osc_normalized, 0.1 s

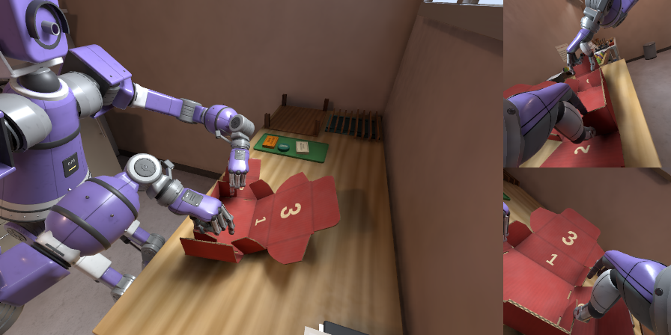R 524 -103 912, 19 0 -98, 98 -1 19, 42, tips 15 8 124, 15 87 125, 6 43 74, -10 40 66. L 507 106 862, -10 -28 -95, -28 93 -24, 9, tips 15 -30 124, 15 -64 125, 6 -44 71, -10 -41 63. Base. Camera 691 -450 1372, -16 79 -59, 98 19 -2

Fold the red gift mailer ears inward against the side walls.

[-0.003, 0.001, 0.002, 0.000, 0.000, 0.000, -0.06, 0.000, 0.000, 0.000, 0.000, 0.000, 0.000, 0.000, 0.000, 0.000, 0.000, 0.000, 0.000, 0.013, 0.008, 0.106, 0.009, -0.017, -0.007, 0.77, -0.001, 0.008, -0.001, -0.002, -0.009, 0.000, 0.000, 0.000, 0.006, 0.000, 0.005, 0.006, 0.000, 0.000, 0.000]
